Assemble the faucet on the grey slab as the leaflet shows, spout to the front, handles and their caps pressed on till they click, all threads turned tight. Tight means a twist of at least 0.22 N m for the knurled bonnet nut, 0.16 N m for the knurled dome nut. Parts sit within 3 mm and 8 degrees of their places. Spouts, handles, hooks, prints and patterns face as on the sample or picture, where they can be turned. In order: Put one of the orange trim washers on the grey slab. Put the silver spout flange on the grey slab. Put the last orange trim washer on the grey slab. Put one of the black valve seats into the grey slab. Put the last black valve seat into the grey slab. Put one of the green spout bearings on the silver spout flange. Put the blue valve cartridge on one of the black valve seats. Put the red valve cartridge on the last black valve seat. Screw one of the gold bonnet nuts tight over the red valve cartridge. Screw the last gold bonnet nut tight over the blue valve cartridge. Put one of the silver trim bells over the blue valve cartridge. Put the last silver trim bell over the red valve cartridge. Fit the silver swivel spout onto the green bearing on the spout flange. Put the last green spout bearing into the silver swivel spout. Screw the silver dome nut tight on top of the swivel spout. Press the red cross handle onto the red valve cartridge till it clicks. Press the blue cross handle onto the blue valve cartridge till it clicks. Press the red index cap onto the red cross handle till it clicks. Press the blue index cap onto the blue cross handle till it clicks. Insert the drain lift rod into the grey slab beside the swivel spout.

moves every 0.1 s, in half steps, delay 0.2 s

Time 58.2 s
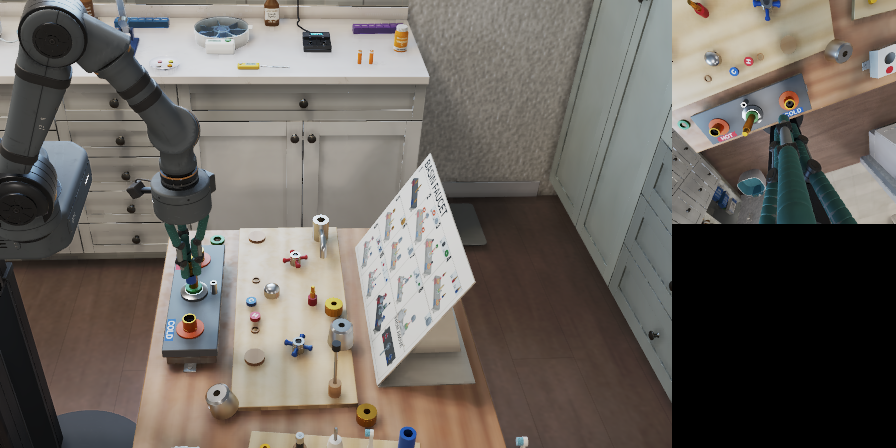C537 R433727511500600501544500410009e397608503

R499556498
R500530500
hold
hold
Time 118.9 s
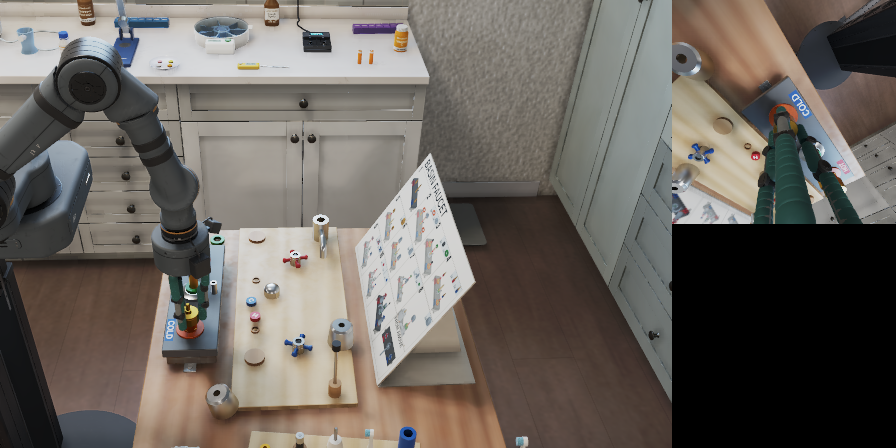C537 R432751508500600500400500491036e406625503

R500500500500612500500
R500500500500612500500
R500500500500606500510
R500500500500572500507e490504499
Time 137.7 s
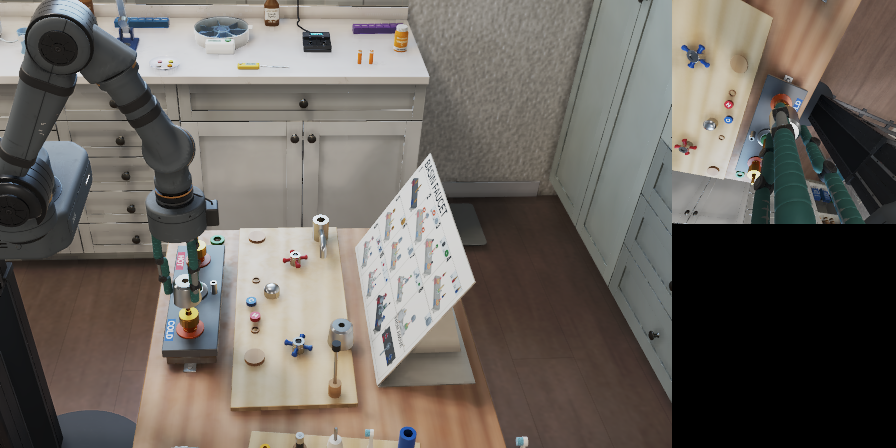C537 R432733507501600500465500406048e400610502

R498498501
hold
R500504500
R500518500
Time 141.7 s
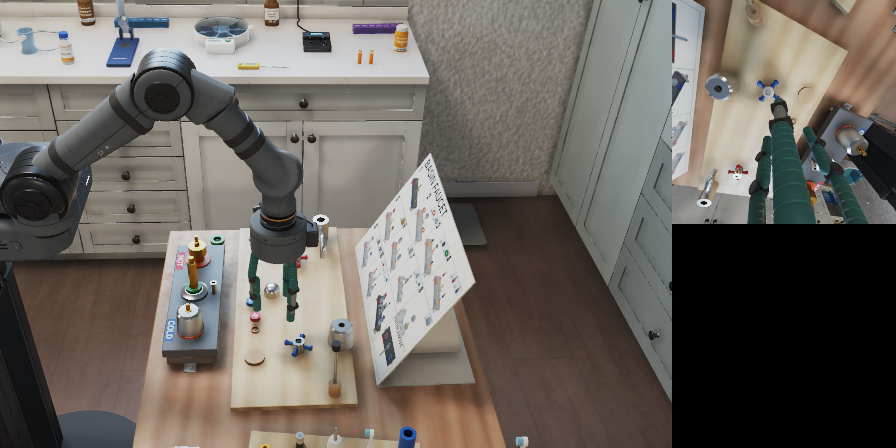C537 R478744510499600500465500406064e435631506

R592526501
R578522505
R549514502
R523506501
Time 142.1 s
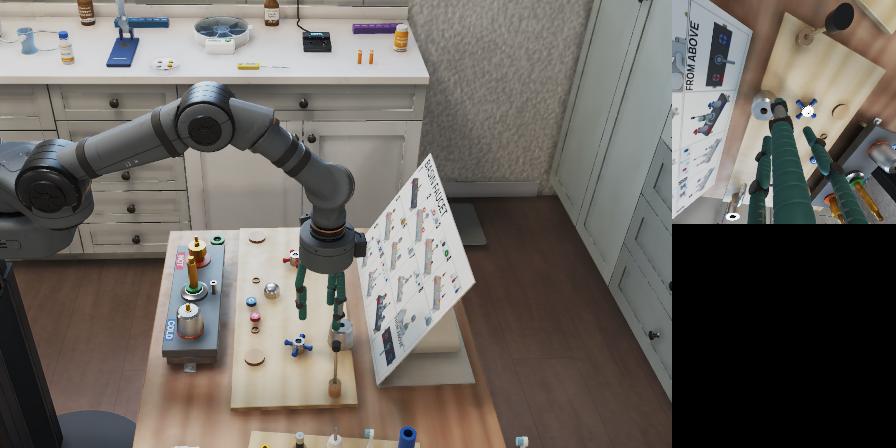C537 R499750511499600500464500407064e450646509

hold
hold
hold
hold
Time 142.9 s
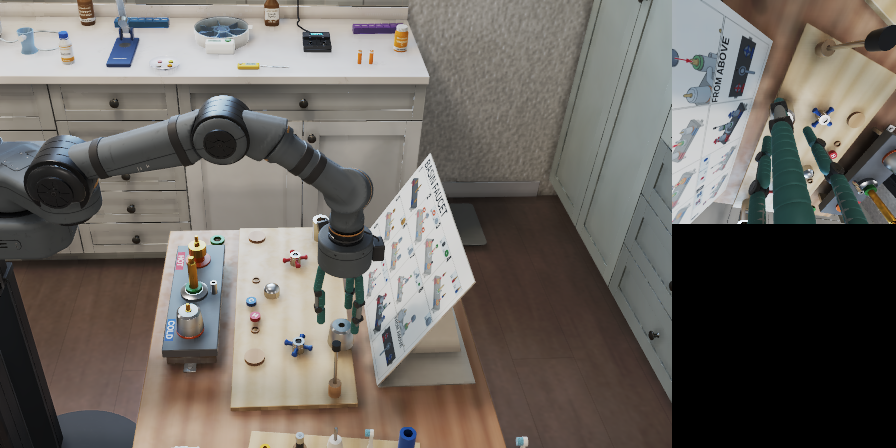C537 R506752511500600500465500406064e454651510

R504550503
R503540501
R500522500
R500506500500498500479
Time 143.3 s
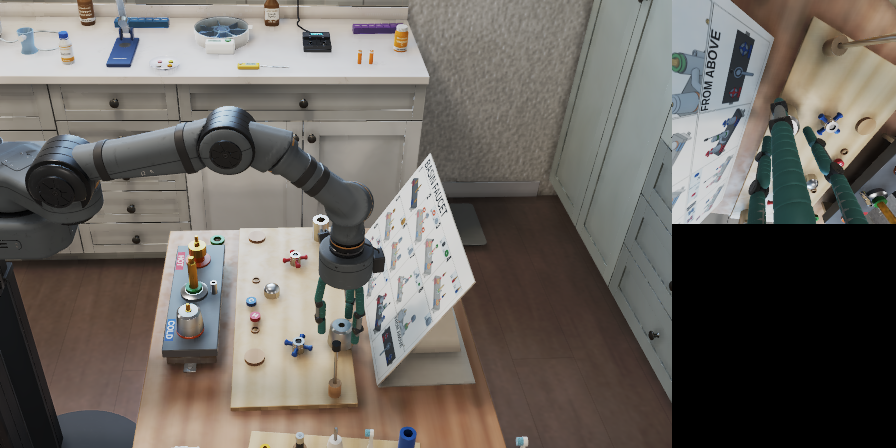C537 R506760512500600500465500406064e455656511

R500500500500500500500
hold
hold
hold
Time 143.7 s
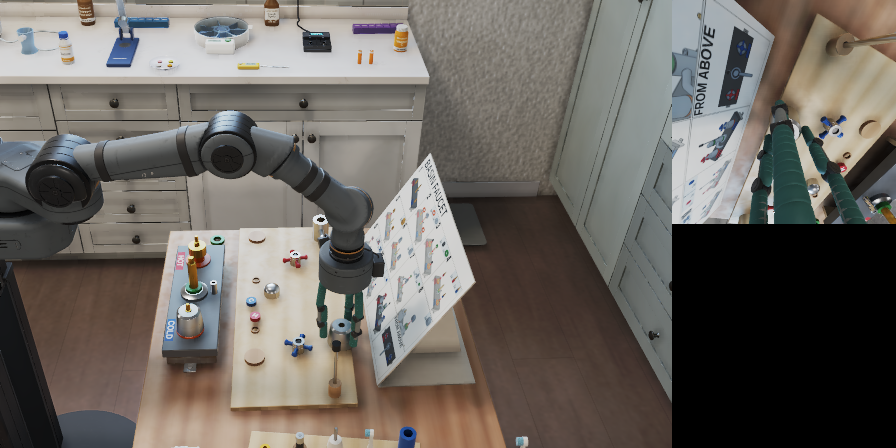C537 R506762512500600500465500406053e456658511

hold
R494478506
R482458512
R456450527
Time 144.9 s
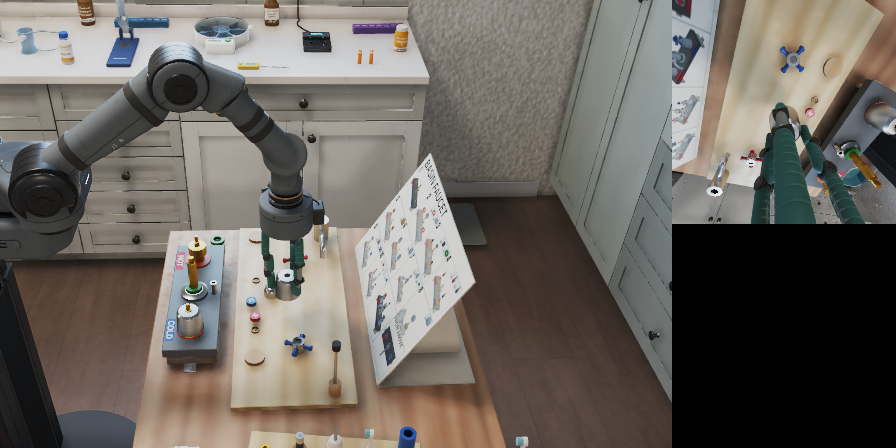C537 R476745530501600500465500406048e436632518

R408470558
R408470558
R408468558
R408468558
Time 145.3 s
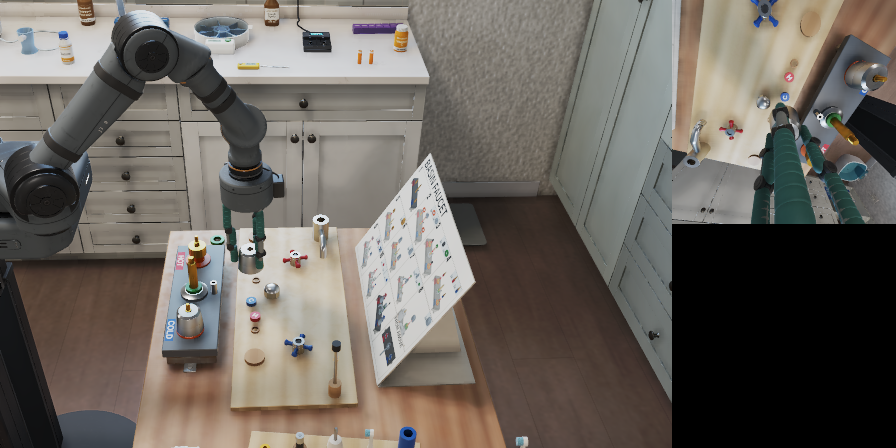C537 R456739542501600500465500406048e423622524

R408470558
R417476553
R431484545e459488513
R453502531e477502513
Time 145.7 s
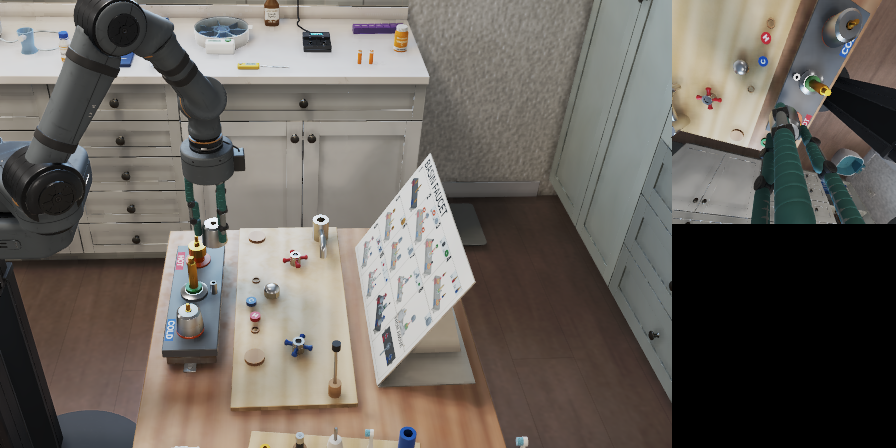C537 R437732554501600500465500407048e409614528

R476518518501500502500
R493518508
R499508503
hold
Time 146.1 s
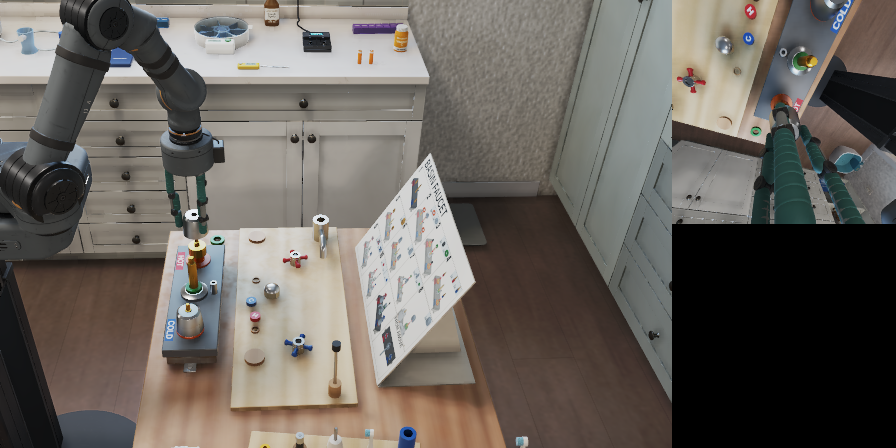C537 R428733559500600500465500406048e404613531

hold
R500518500
R500538500
R500554500
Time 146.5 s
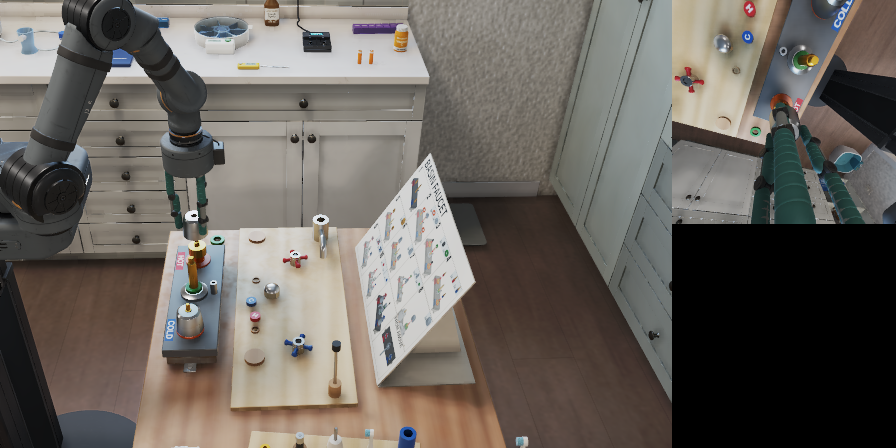C537 R428734560500600500465500406048e404614532

R500560500
R500550500
R500534500
R500526500
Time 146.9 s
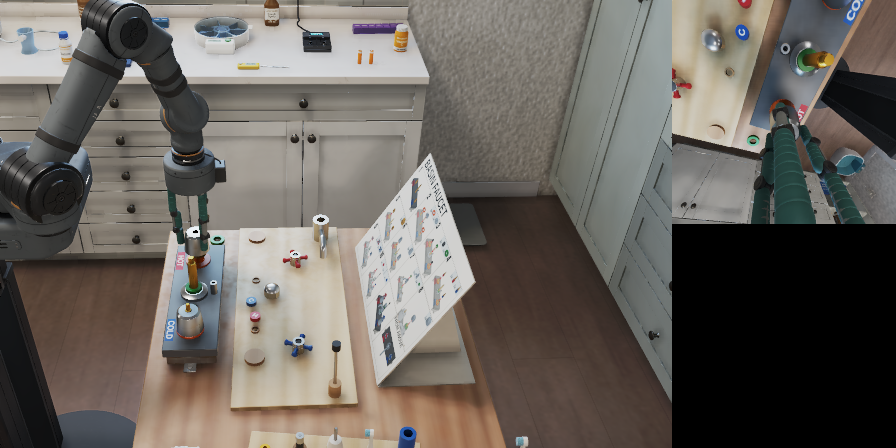C537 R428746560500600500465500407048e409620538

R500522500
R500512500
R500504500
hold
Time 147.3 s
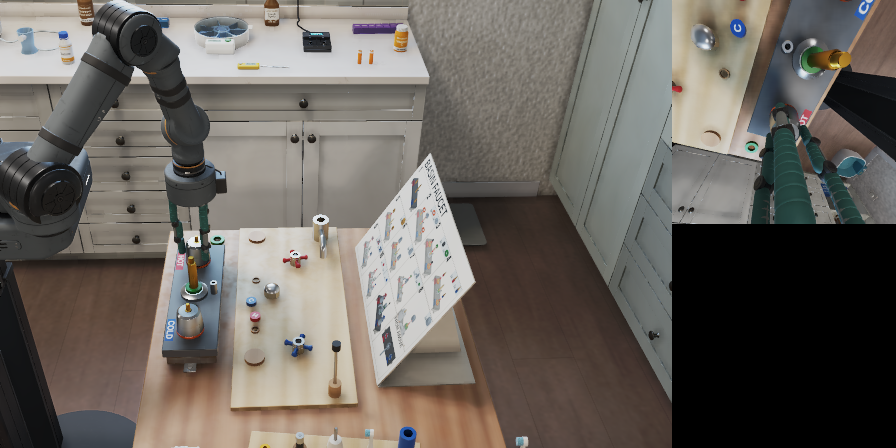C537 R428751560500600500465500407048e412624541

hold
hold
R500500500500500500510
hold
hold
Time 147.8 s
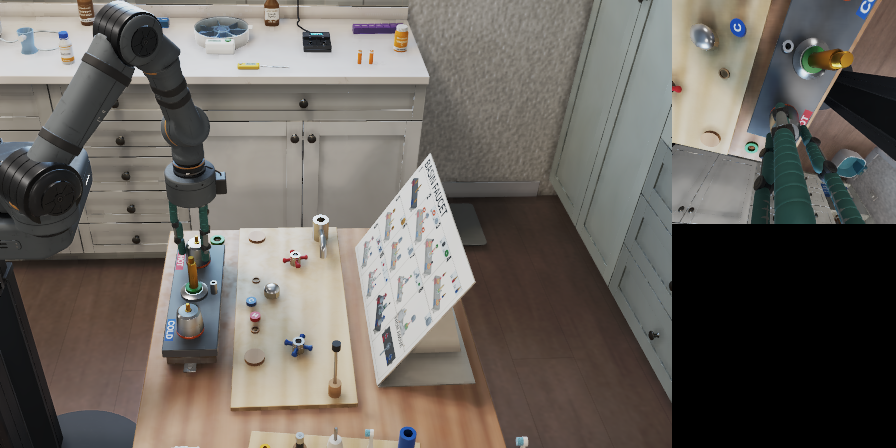C537 R428752560500600500465500406048e412624541

hold
hold
hold
R500478500
R503452501
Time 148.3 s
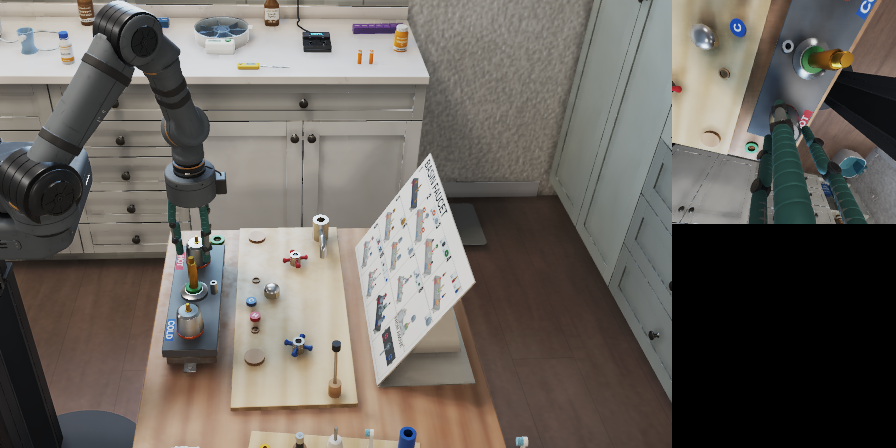C537 R428752560500600500465500406058e412624541

R506432503
R516430507500496500494
R532448517500472500500
R546472525498446501500
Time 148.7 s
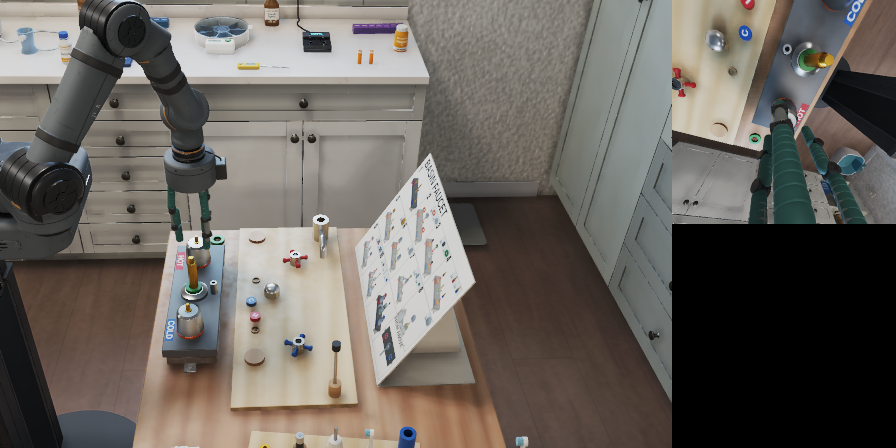C537 R429741560500600501465501406058e409619537

R561494532498432501500
R569508537500426500500
R573514537500424500500
R573514537499426498500
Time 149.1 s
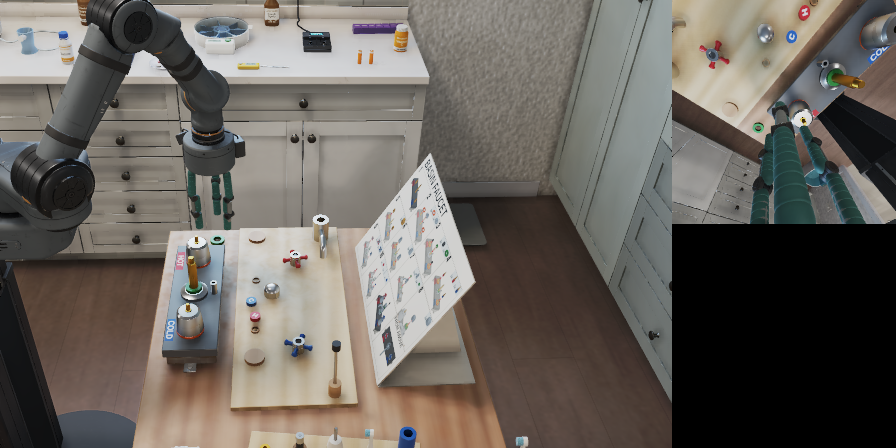C537 R439736566500600500504500400052e412617537

R574514539501426497500
R574514539501424497500
R573514537501424497500
R573514537501424497500
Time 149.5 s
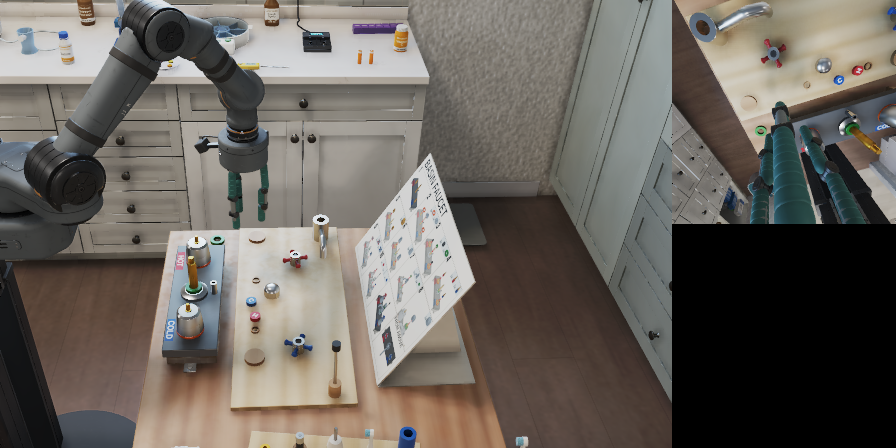C537 R455739574499600500556500417052e423623545

R574514539499424498500
R574512539499426498500
R574514539502426499500
R573514537502424499500
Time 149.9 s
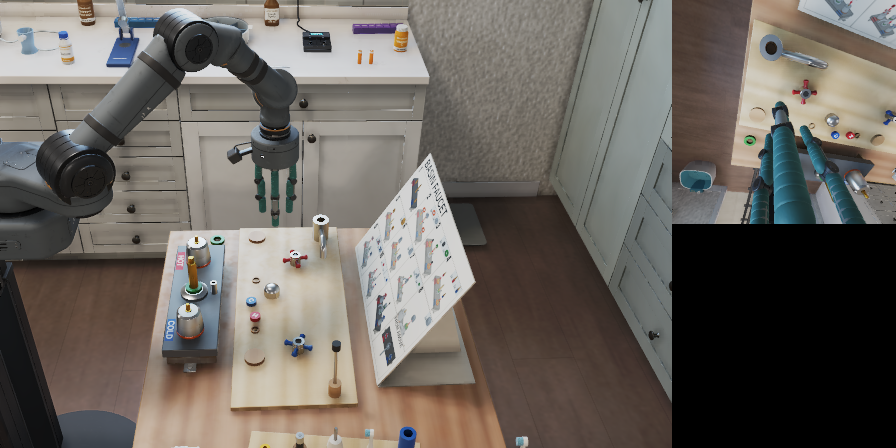C537 R471742583499600500592500460052e434631552

R573514537501424497500
R571514538501428497500
R561514532501438497500
R548514524501450497500
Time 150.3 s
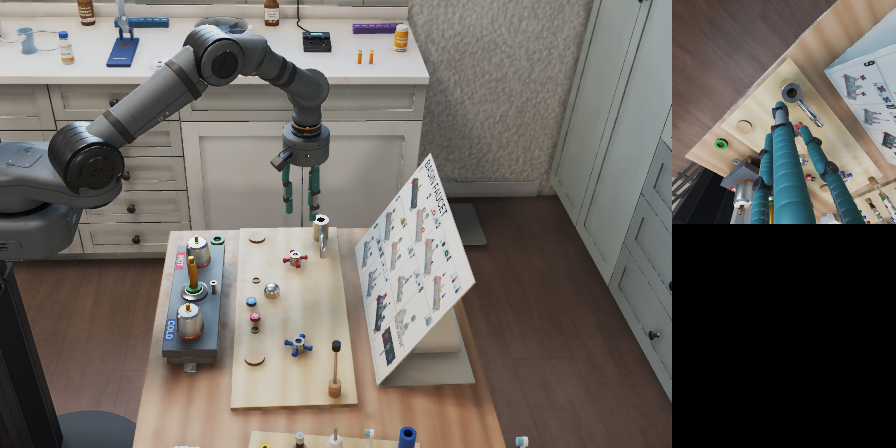C537 R486745591499600500599501514052e444641560

R528510514501470497500
R510508506
hold
hold
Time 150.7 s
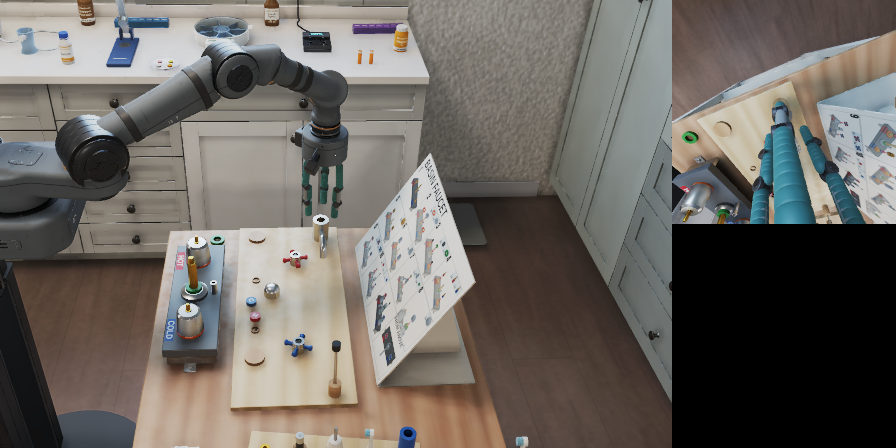C537 R495747595499600500590501543052e450650565

hold
hold
hold
R498516501500498500500
R497534502
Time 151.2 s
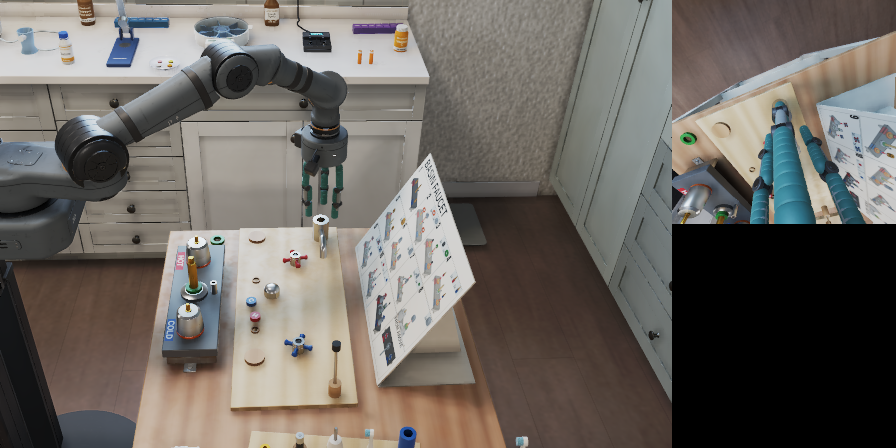C537 R495748595500600500590500543052e450650565

R497548502500498500500e505534502
R498550501
R499542498
R500528500
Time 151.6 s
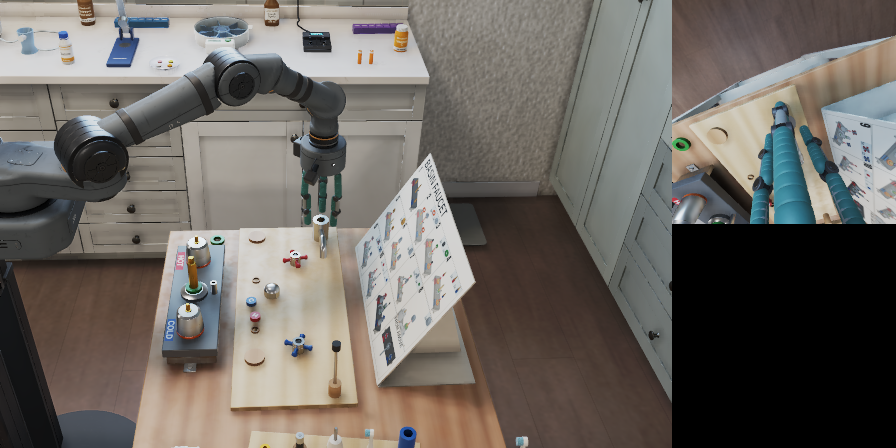C537 R494755596500600500590500544052e450654566

R501514502500498500500
R501504502500498500475
R500500500500500500500
R499500498500504500500
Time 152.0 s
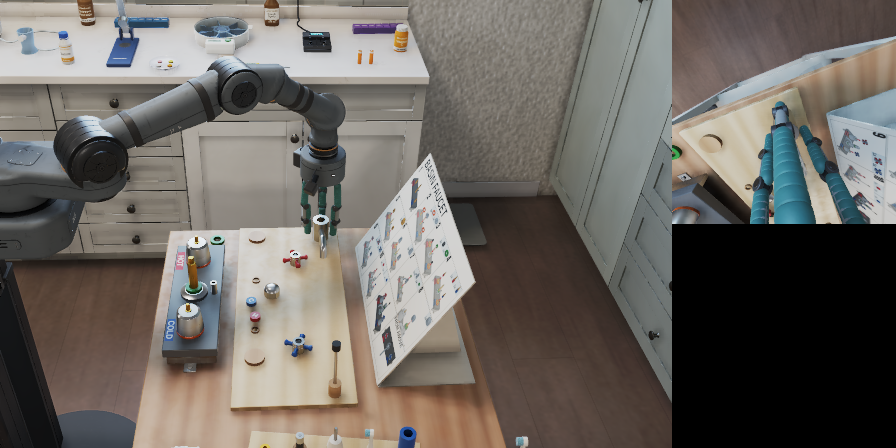C537 R494760596500600500589500545052e451659566

R500500500500502500500
hold
hold
hold
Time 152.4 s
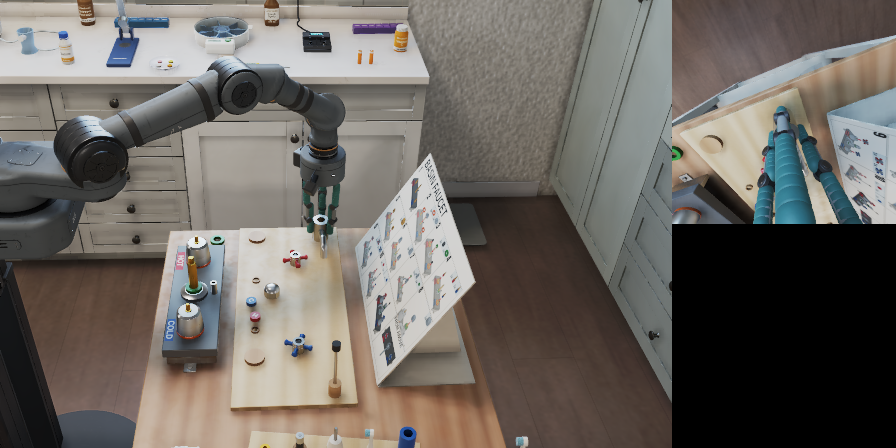C537 R494760596500600500590500544037e451659567

hold
R502478499
R498454497
R490434490500504500500
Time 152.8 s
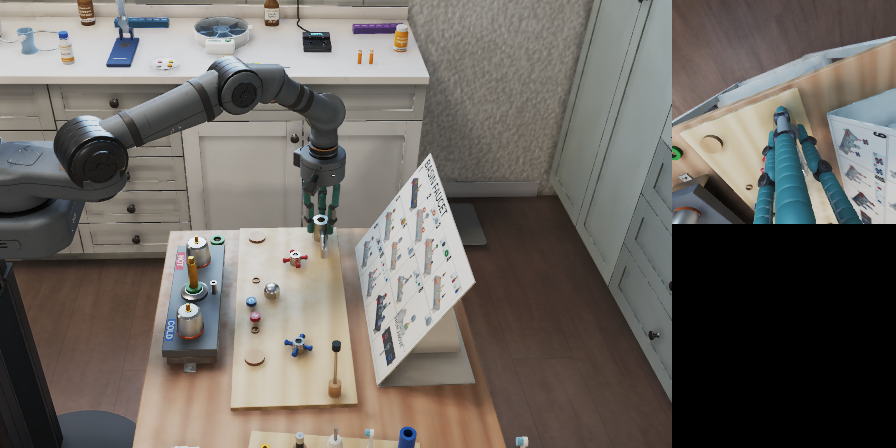C537 R494760596500600500590500544036e451659566

R478432478499512498500
R454444455498530501500
R438456443501544502500
R428464432501550502500
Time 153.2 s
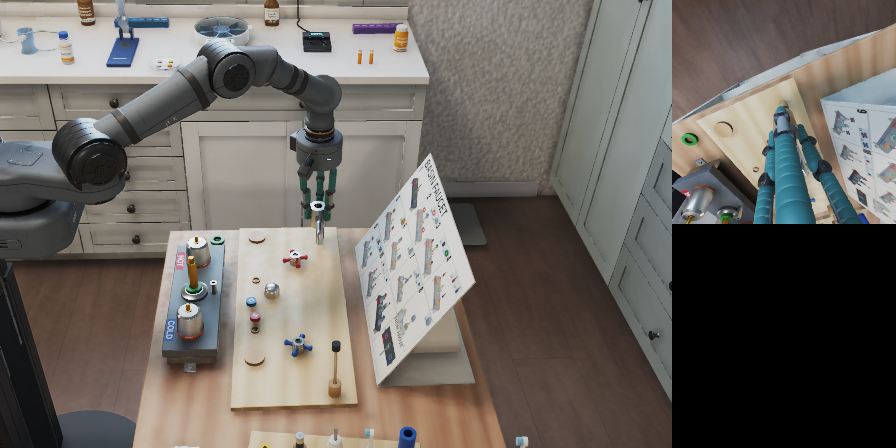C537 R491747593501600500593499538036e448649563

R424466430499552503500
R423466428499552503500
R424468430499552503500
R424468430499552503500
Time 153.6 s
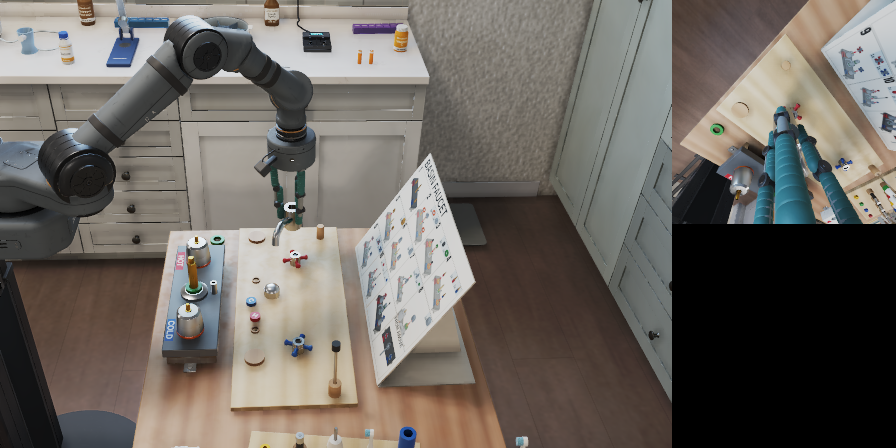C537 R476740578501600501600499501036e438634551

R424468430499552503500
R424468430499552503500
R424470430499552503500
R423470428499552503500e434464438
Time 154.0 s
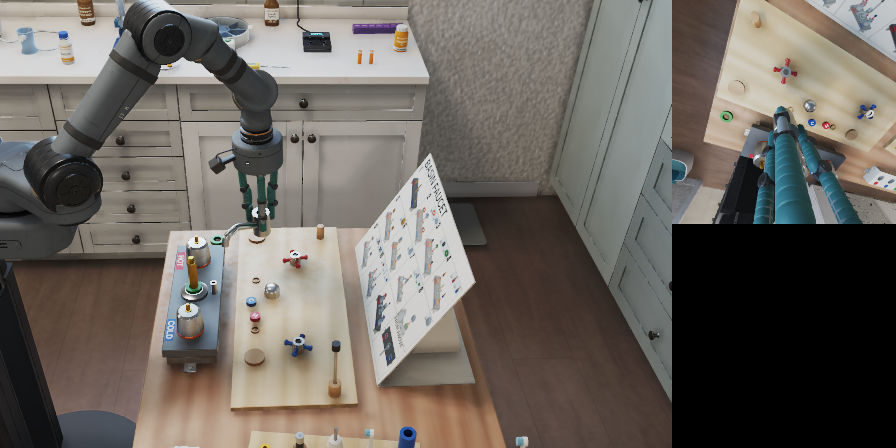C537 R460733563502600501593499464036e425621538

R423468428500552504500
R423468428500552504500
R428470432499552503500
R437474439497548504500
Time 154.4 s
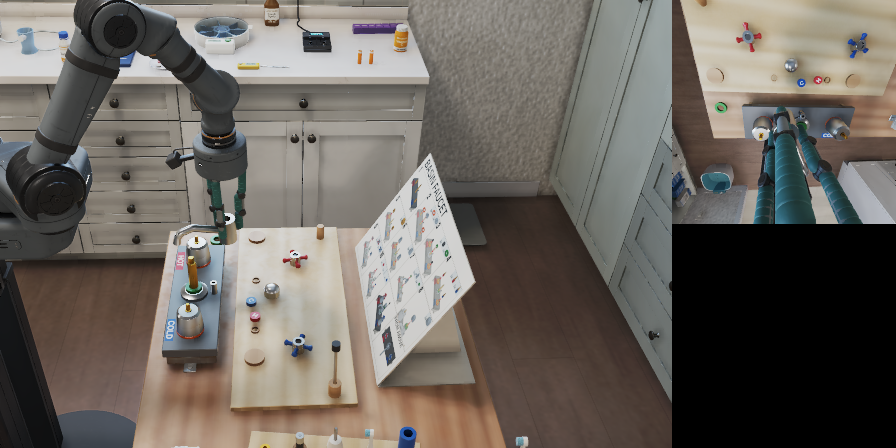C537 R444727547501600501573500431036e410613525

R444482449497540504500
R463504466499526503500
R481520483501512502500
R494518494
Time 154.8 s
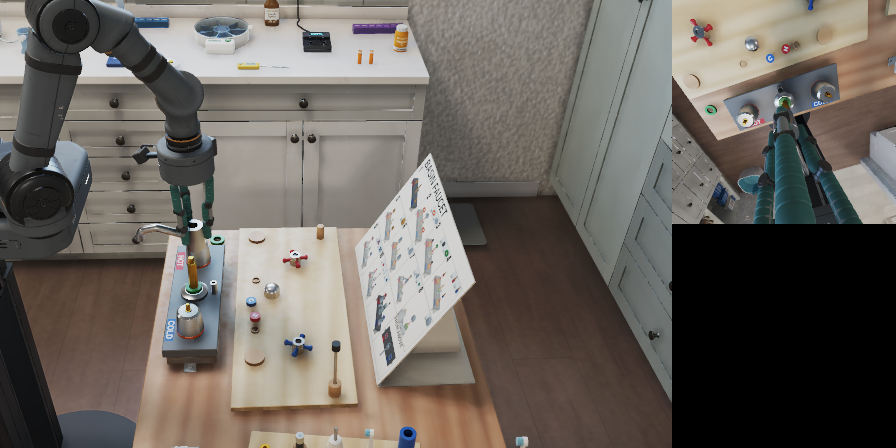C537 R431722535501600500547500412036e397607514

R500506500498500501500
hold
hold
R500512500500502500500
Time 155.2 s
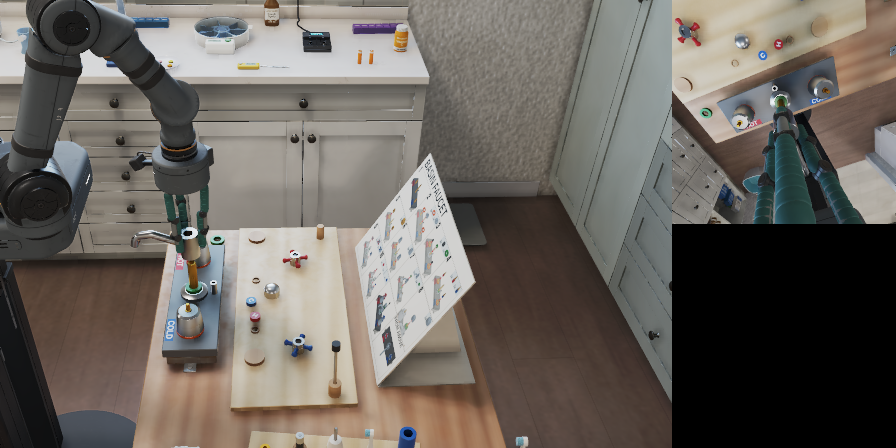C537 R430725534500600500544500410036e397607513

R500524500500504500500
R500528500500504500500
R500528500
R500536500
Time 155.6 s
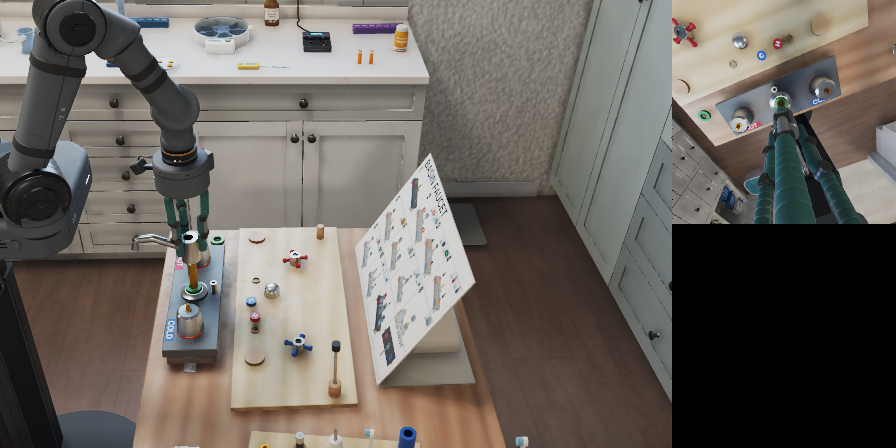C537 R430729534500600500542500409036e399608514

R500546500
R500554500
R500554500
R500542500
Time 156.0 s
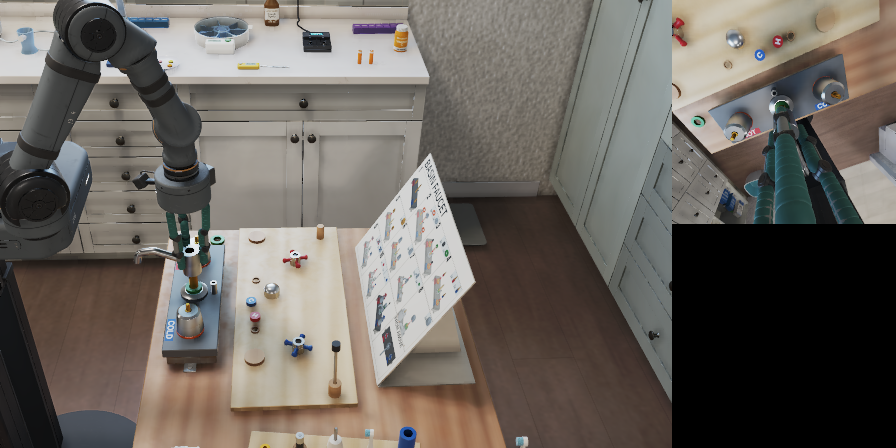C537 R430738534500600500542500409036e405612518

R499526498
R500512500
hold
hold
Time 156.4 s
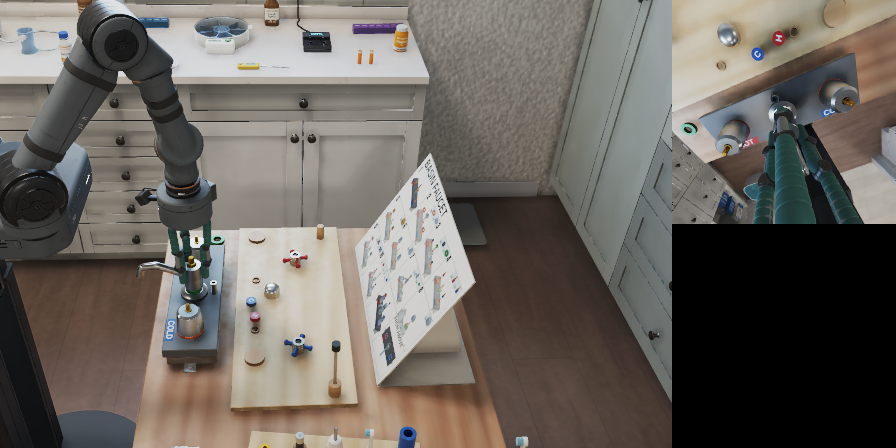C537 R430746534500600500542500409036e411617522

R500500500500500500510
hold
hold
hold
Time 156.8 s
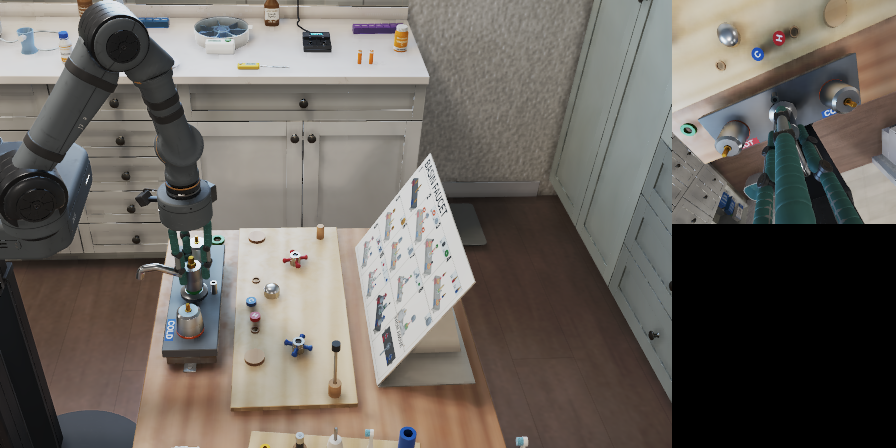C537 R430746534500600500542500409040e412618522

hold
hold
R500478500
R500454500
R499432503
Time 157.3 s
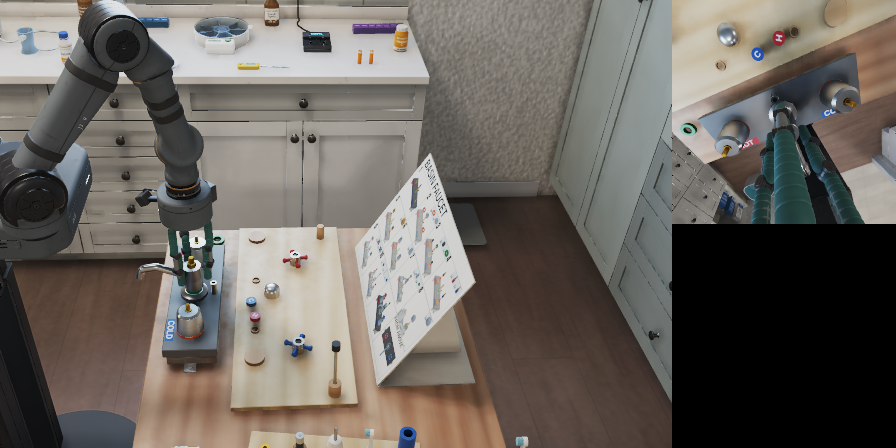C537 R430746534500600500542500409046e412618522

R499420507500500500503
R501432522500496500503
R502458540499490503503
R506490565499484503500
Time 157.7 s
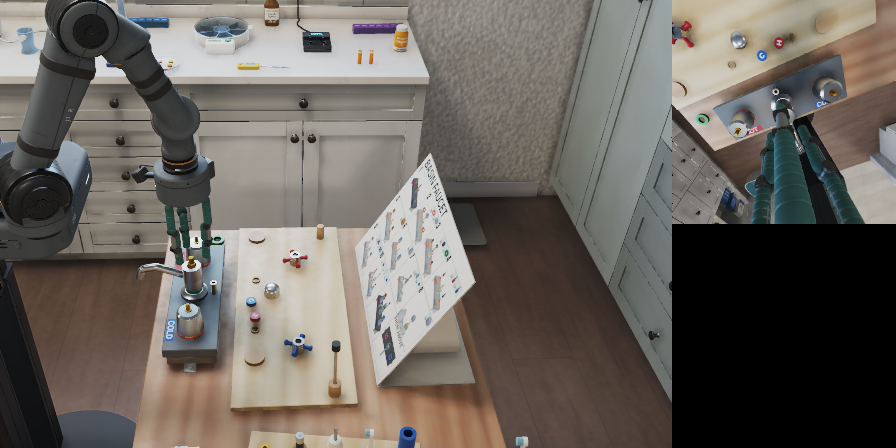C537 R430731535501600500542500409047e402610517

R508512585500480500500
R508524596500478500500e531522565
R507526599500476500500e531528572
R506528597500476500500e531528577
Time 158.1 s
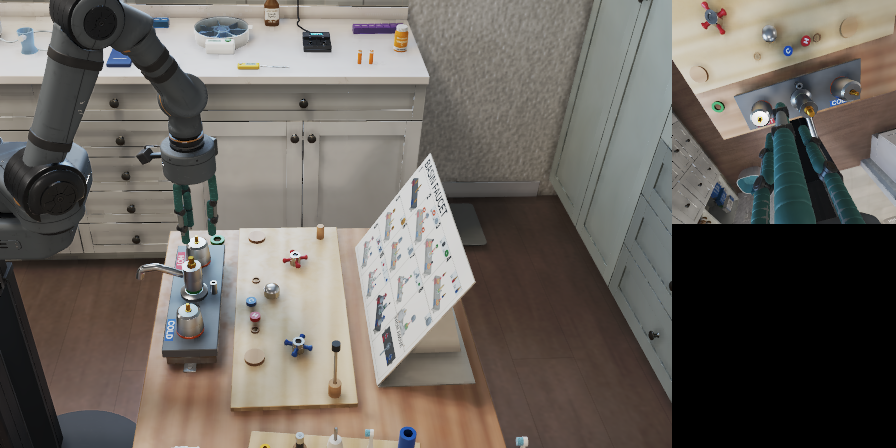C537 R431730549500600500553500415049e403609523

R507530599502476499500e528528576
R507530599503476501500e525530573
R506530597503476501500e525536573
R508538592502476499500
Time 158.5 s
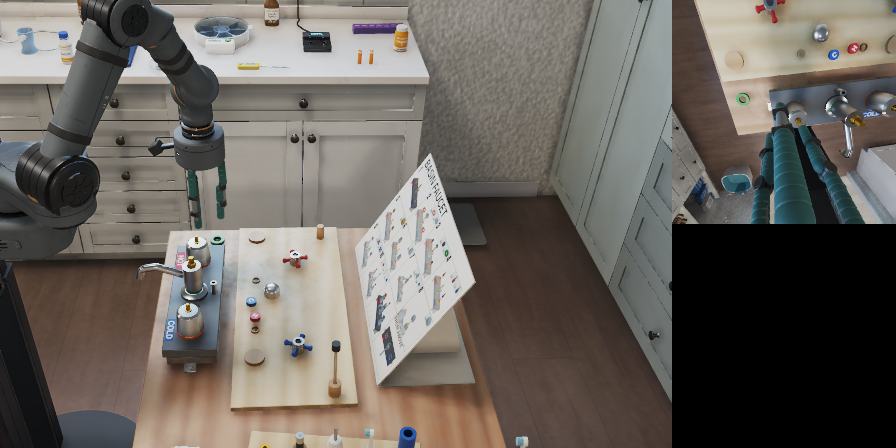C537 R432736571500600499567499426049e409615540

R507548583502478499500
R504566562502486499500
R503580539502494499500
R503582517
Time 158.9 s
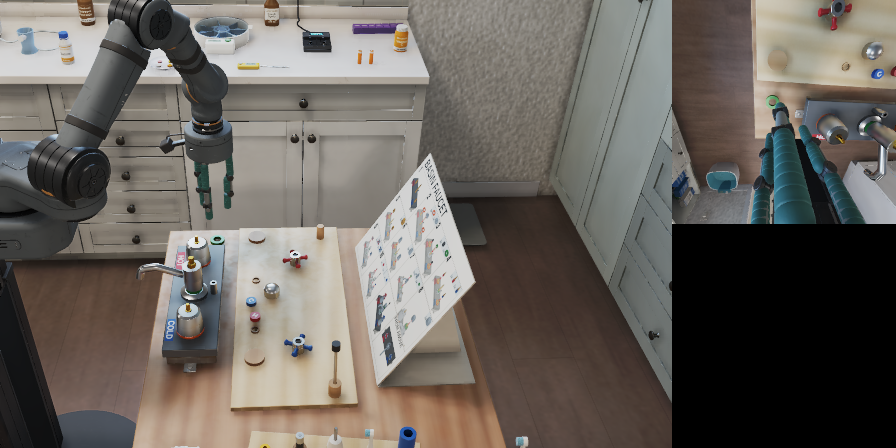C537 R433745590499600499579500438049e415624557

R502572503
R502546499
R499520498
R499506498
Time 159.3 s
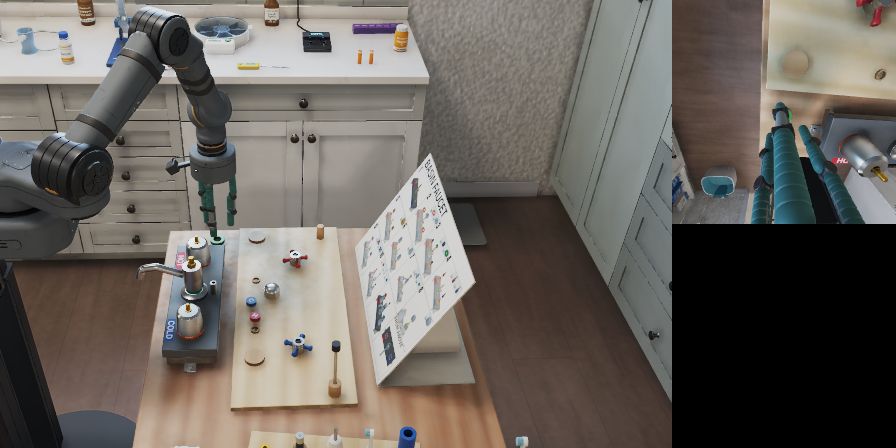C537 R434761593499600499580500439049e419636567

hold
hold
hold
hold
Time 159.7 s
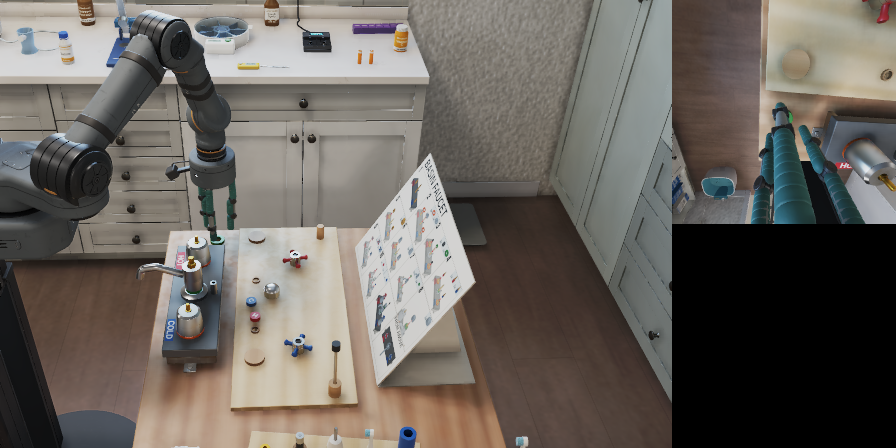C537 R434763593500600500579500439049e419638568

R499514498
R498530497
R499534498
R500528500
R500516500502498499500
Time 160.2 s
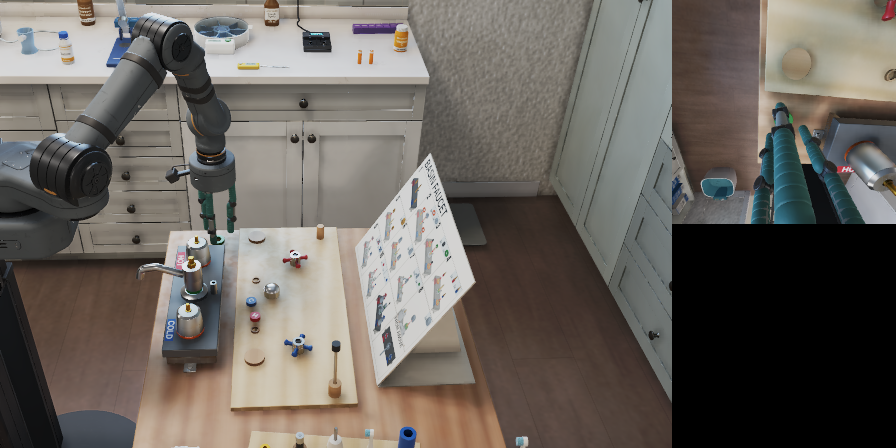C537 R433766593500600500579500439049e420640569

R500504500502498499478
R500498500500500500500
R500500500500504500500
R500500500500502500500
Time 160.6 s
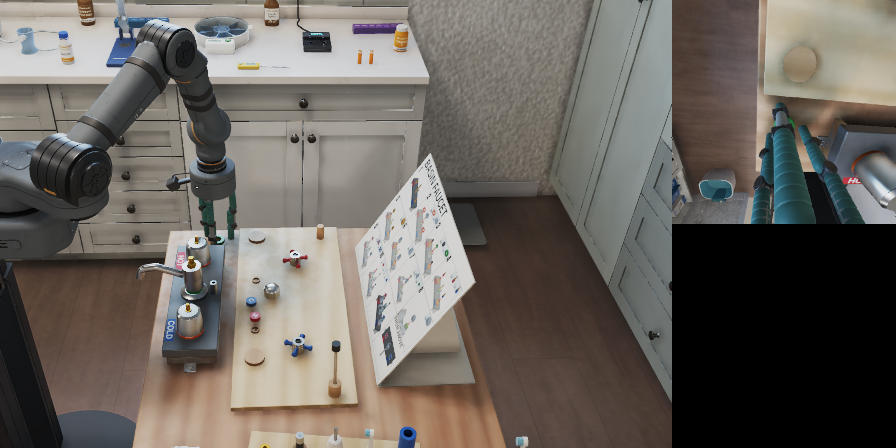C537 R433770593500600500580500440048e421643570

hold
R500500500500498500500
hold
R500500500
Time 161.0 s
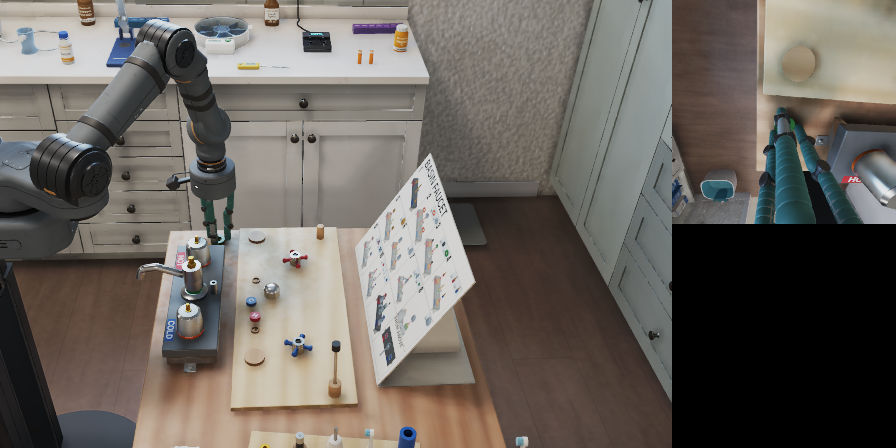C537 R433769593500600500579500439032e421643570

hold
R500496500
R500478500
R500454500
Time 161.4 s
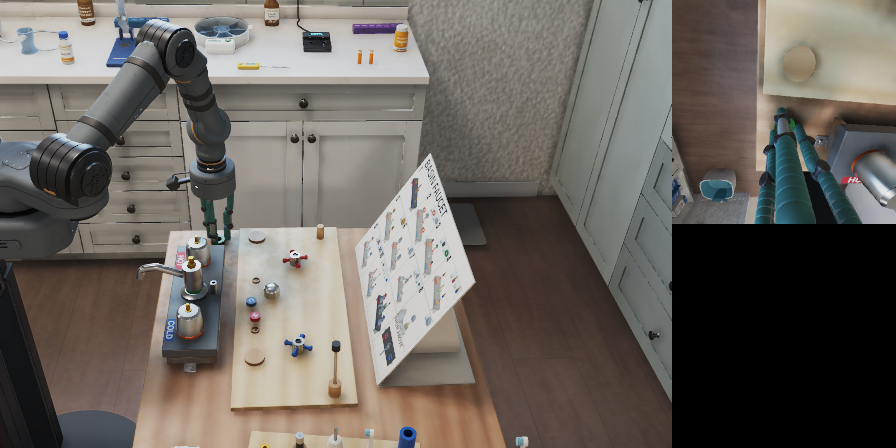C537 R433769593500600500580500440032e421643570

R499424498
R499404494
R497402479
R497410461
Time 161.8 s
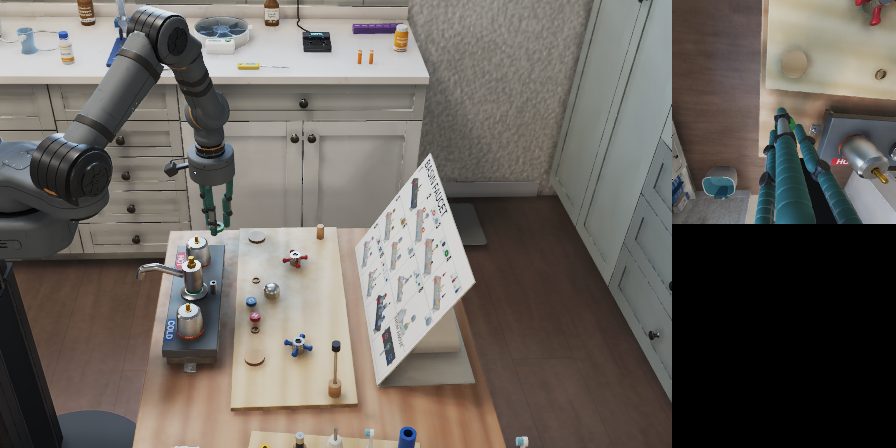C537 R433757592500600501580500439032e419635566

R497428433
R496448411498498501500
R494464398
R493472396498498501500
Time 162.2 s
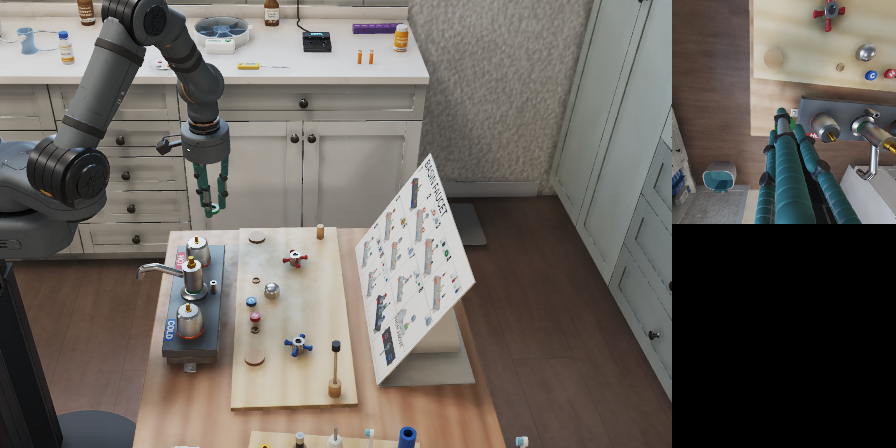C537 R433740582501600501580500440032e413621553

R492474395e475474418
R492474395498498501500e471478418
R492474395498498501500
R493474396
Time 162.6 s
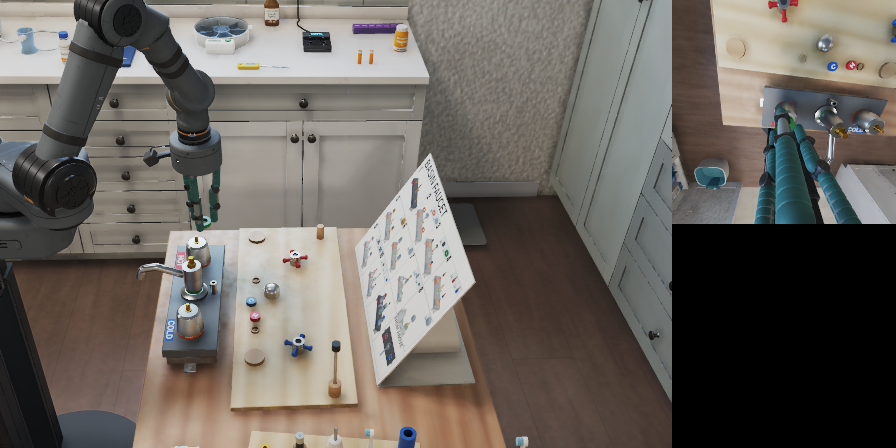C537 R431733560501600501581500441032e408613535

R494480407
R496488422498498501500
R499506448
R499522473
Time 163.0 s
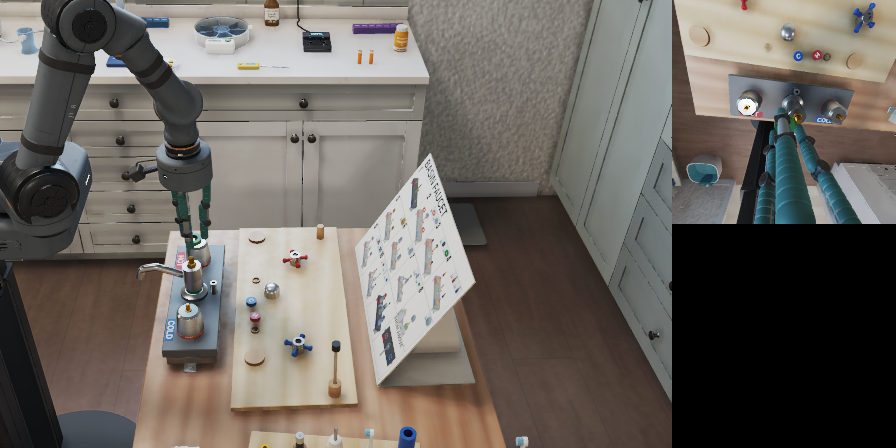C537 R430729539500600501581500442032e401609519

R500520491
hold
hold
hold
